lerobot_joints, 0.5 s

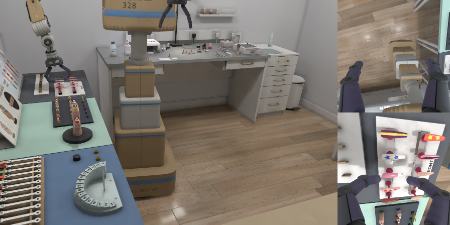R joints 5 87 -63 108 -33 -10 -1, 133 -466 819, -3 16 -99, -19 97 16, 48, tips 0 -33 130, 0 32 131. L joints 125 11 -104 91 -84 33 -103, 386 135 1186, 0 1 -100, 0 -100 -1, 126, tips 0 75 146, 0 -74 147. Torso joints 612. Base. Camera 1801 -176 1412, -88 19 -43, 18 98 5
{"right_j1.pos": 5.0, "right_j2.pos": 86.8, "right_j3.pos": -63.1, "right_j4.pos": 108.4, "right_j5.pos": -33.4, "right_j6.pos": -9.7, "right_j7.pos": -0.7, "right_grip.pos": 38, "right_thumb_x.pos": 0.0, "right_thumb_y.pos": -32.7, "right_thumb_z.pos": 129.9, "right_index_x.pos": 0.0, "right_index_y.pos": 32.0, "right_index_z.pos": 130.5, "left_j1.pos": 124.6, "left_j2.pos": 11.5, "left_j3.pos": -103.8, "left_j4.pos": 90.6, "left_j5.pos": -83.7, "left_j6.pos": 33.3, "left_j7.pos": -103.2, "left_grip.pos": 100, "left_thumb_x.pos": 0.0, "left_thumb_y.pos": 74.6, "left_thumb_z.pos": 146.0, "left_index_x.pos": 0.0, "left_index_y.pos": -74.0, "left_index_z.pos": 146.6, "t1.pos": 612.3, "forward.pos": 0.0, "left.pos": 0.0, "turn_left.pos": 0.0}

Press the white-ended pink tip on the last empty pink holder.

{"right_j1.pos": 5.1, "right_j2.pos": 85.3, "right_j3.pos": -63.2, "right_j4.pos": 115.3, "right_j5.pos": -35.7, "right_j6.pos": -26.0, "right_j7.pos": 4.2, "right_grip.pos": 38, "right_thumb_x.pos": 0.0, "right_thumb_y.pos": -32.8, "right_thumb_z.pos": 129.7, "right_index_x.pos": 0.0, "right_index_y.pos": 31.4, "right_index_z.pos": 130.3, "left_j1.pos": 124.6, "left_j2.pos": 11.4, "left_j3.pos": -103.8, "left_j4.pos": 90.6, "left_j5.pos": -83.7, "left_j6.pos": 33.3, "left_j7.pos": -103.2, "left_grip.pos": 100, "left_thumb_x.pos": 0.0, "left_thumb_y.pos": 74.6, "left_thumb_z.pos": 146.0, "left_index_x.pos": 0.0, "left_index_y.pos": -74.0, "left_index_z.pos": 146.6, "t1.pos": 612.3, "forward.pos": 0.0, "left.pos": 0.0, "turn_left.pos": 0.0}
